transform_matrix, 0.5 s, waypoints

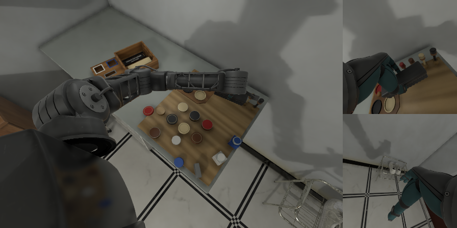R 367 -465 929, 0 0 -100, 100 0 0, 96, tips 15 -12 123, 21 106 124, 4 106 125, -13 107 122. L 573 355 901, 4 1 -100, -72 -69 -4, 24, tips 15 -19 124, 16 -73 125, 6 -44 66, -10 -41 58. Base. Head 72 64. Camera 179 59 1500, 14 42 -90, 95 -31 0
right matrix: -0.001 1.000 0.000 0.367 1.000 0.001 0.001 -0.465 0.001 0.000 -1.000 0.929; gripper: 0.096; thumb: 0.015 -0.012 0.123; index: 0.021 0.106 0.124; middle: 0.004 0.106 0.125; ring: -0.013 0.107 0.122
left matrix: 0.689 -0.724 0.039 0.573 -0.724 -0.689 0.012 0.355 0.018 -0.036 -0.999 0.901; gripper: 0.024; thumb: 0.015 -0.019 0.124; index: 0.016 -0.073 0.125; middle: 0.006 -0.044 0.066; ring: -0.010 -0.041 0.058
base: 0.000 0.000 0.000
head: 1.255 1.117

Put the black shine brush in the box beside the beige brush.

right matrix: -0.001 1.000 0.000 0.367 1.000 0.001 0.000 -0.466 0.000 0.000 -1.000 0.929
left matrix: 0.900 -0.436 0.024 0.493 -0.436 -0.900 0.014 0.456 0.015 -0.023 -1.000 0.906; gripper: 0.009; thumb: 0.017 -0.040 0.119; index: 0.018 -0.052 0.120; middle: 0.006 -0.045 0.063; ring: -0.010 -0.042 0.056
head: 1.253 1.117
